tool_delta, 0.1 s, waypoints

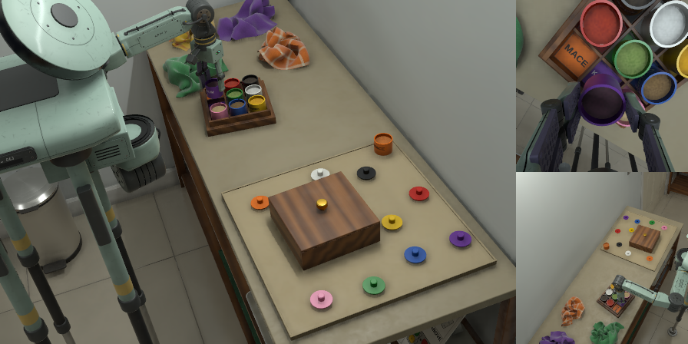R -274 1171 1781, 0 100 0, 82 0 -58, 50. Base. Camera 1290, -8 65 75, 99 12 0

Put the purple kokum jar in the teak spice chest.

R500500500500500498491 B500500500
